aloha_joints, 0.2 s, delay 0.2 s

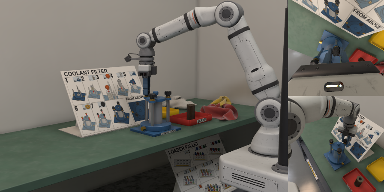R joints -20 20 91 0 69 168, 558 186 168, 0 1 -100, 54 -84 -1, 25. Torso joints 415. Camera -603 1277 401, 72 -67 -16, -68 -73 -1
[-0.354, 0.348, 1.589, 0.007, 1.203, 2.925, 0.23, 0.415]

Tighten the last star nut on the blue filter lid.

[-0.354, 0.350, 1.587, 0.007, 1.206, 2.596, 0.33, 0.415]
